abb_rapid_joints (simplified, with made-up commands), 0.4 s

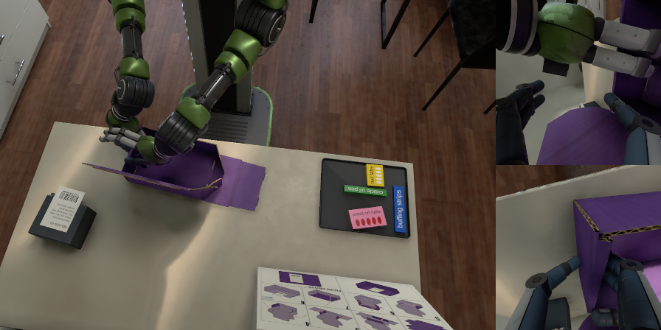R joints -16 -9 93 -36 -82 -56, 459 -178 34, 35 11 -93, 9 98 15, 5, tips 0 -4 144, 12 18 145, -12 18 144. L joints -28 16 70 25 -69 -79, 498 -180 134, -8 -92 -38, 21 35 -91, 88, tips 0 48 147, 12 -58 146, -12 -58 146. Torso joints 757. Base. Camera 879 194 1034, -39 -3 -92, -12 99 2
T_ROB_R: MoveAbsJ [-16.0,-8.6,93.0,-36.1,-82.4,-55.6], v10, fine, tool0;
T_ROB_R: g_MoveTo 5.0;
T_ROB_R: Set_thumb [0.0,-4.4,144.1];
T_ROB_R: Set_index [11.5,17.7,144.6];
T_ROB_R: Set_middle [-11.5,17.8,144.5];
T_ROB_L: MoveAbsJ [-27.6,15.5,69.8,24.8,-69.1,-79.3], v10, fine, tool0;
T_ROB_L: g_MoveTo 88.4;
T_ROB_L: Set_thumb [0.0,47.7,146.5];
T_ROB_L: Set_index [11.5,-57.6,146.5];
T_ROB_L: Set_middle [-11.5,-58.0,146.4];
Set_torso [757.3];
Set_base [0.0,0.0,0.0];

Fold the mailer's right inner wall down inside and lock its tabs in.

T_ROB_R: MoveAbsJ [-15.9,-8.6,93.2,-36.0,-82.5,-55.8], v10, fine, tool0;
T_ROB_R: g_MoveTo 0.0;
T_ROB_R: Set_thumb [0.0,4.8,139.7];
T_ROB_R: Set_index [11.5,12.9,143.1];
T_ROB_R: Set_middle [-11.5,10.2,141.7];
T_ROB_L: MoveAbsJ [-27.5,15.7,68.6,25.0,-68.4,-79.7], v20, fine, tool0;
T_ROB_L: g_MoveTo 120.6;
T_ROB_L: Set_thumb [0.0,80.7,139.1];
T_ROB_L: Set_index [11.5,-57.2,146.9];
T_ROB_L: Set_middle [-11.5,-58.1,146.4];
Set_base [0.1,0.0,0.0];
